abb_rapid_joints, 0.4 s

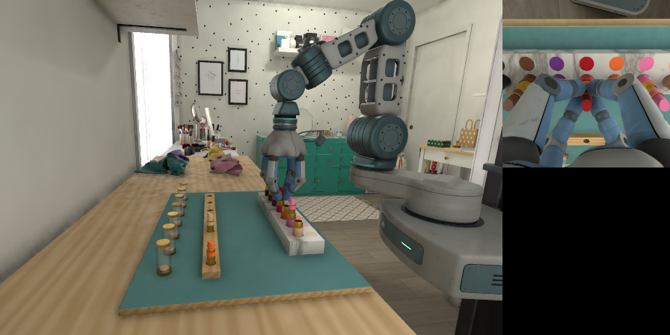R joints 47 -62 -6 135 0 51 -42, 420 -56 90, 1 0 -100, 54 84 0, 10, tips 0 -14 157, 15 0 157, 0 15 158, -15 0 157. Torso joints 484. Base. Camera 466 597 282, 5 -98 -20, -100 -5 2
MoveAbsJ [47.0,-61.9,-6.4,134.7,0.0,51.4,-42.3], vmax, fine, tool0;
g_MoveTo 10.2;
Set_thumb [0.0,-14.1,157.4];
Set_index [14.7,0.0,157.3];
Set_middle [0.0,15.1,158.0];
Set_ring [-14.6,0.0,157.4];
Set_torso [483.9];
Set_base [0.0,0.0,0.0];

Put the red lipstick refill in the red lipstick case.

g_MoveTo 32.0;
Set_thumb [0.0,-24.9,157.4];
Set_index [25.3,0.0,157.4];
Set_middle [0.0,25.7,157.0];
Set_ring [-25.2,0.0,157.5];
Set_base [0.1,0.0,0.0];
